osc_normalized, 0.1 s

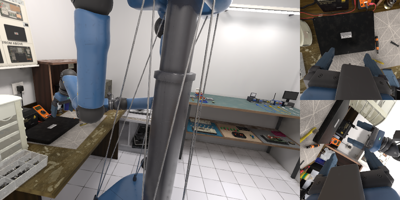R 438 5 143, 64 77 -6, -51 48 71, 88. L 477 139 128, 31 5 -95, 18 -98 0, 94. Base. Camera -364 525 491, 53 -80 -29, -81 -58 10

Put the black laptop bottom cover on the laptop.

[0.000, 0.000, 0.000, 0.000, 0.000, 0.000, -0.87, -0.029, -0.018, 0.051, 0.000, 0.000, 0.000, -1.00, 0.000, 0.000, 0.000]
